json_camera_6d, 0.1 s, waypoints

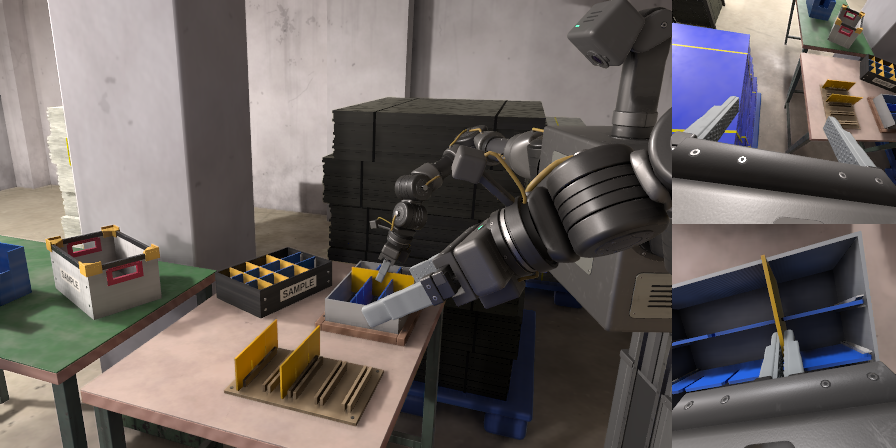R 131 154 1526, -35 85 40, 36 -27 89, 3. L 69 69 541, -72 42 55, 50 -24 83, 110. Camera 681, 0 -96 -30
{"right": {"position": [0.131, 0.154, 1.526], "rotation": [-0.866, -0.456, 0.208, 0.358, -0.273, 0.893], "gripper": 0.003}, "left": {"position": [0.069, 0.069, 0.541], "rotation": [-0.481, -0.876, 0.032, 0.495, -0.242, 0.834], "gripper": 0.110}}

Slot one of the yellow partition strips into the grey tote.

{"right": {"position": [0.131, 0.174, 1.533], "rotation": [-0.866, -0.455, 0.207, 0.357, -0.272, 0.894], "gripper": 0.000}, "left": {"position": [0.068, 0.069, 0.542], "rotation": [-0.483, -0.875, 0.029, 0.489, -0.243, 0.838], "gripper": 0.110}}
